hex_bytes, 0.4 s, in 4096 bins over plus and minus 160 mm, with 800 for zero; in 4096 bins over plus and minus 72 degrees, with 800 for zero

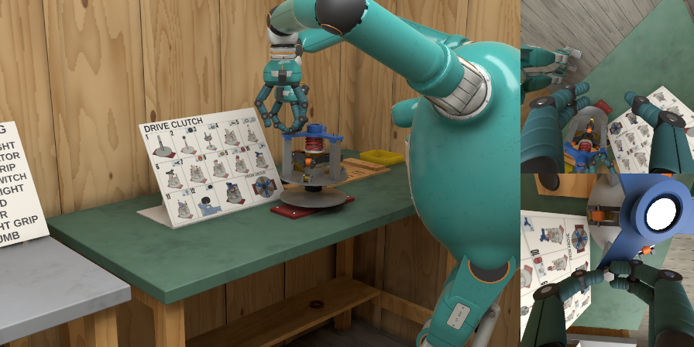R 73 376 1828, -4 100 0, 75 3 -66, 6, tips 0 -13 129, 12 12 130, -12 10 131. L 50 288 1527, -1 100 1, -100 -1 9, 50, tips 0 34 145, 12 -33 147, -12 -33 146. Base. Camera 604, 0 26 96, 100 1 0

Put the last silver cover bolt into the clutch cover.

81980E80083A82AD70FFF8008008008008008008008008008008008008008008009A7800800800800800800800800800800800800
